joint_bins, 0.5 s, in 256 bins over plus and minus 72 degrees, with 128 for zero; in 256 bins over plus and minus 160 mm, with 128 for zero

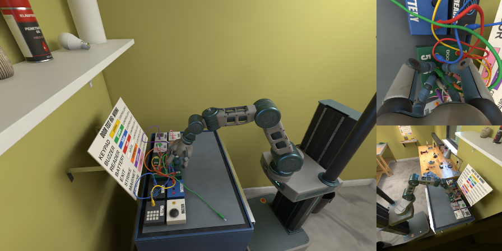R joints -35 55 25 85 -6 44 39, 707 -64 1027, 42 -7 -90, 52 -80 31, 27, tips 0 -24 157, 22 0 157, 0 22 157, -23 0 157. Torso joints 595. Base. Camera 771 561 1676, -19 -81 -55, -97 23 -1

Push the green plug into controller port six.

128 128 128 128 128 128 128 22 128 136 125 117 128 124 128 117 124 140 128 124 128 128 128 128
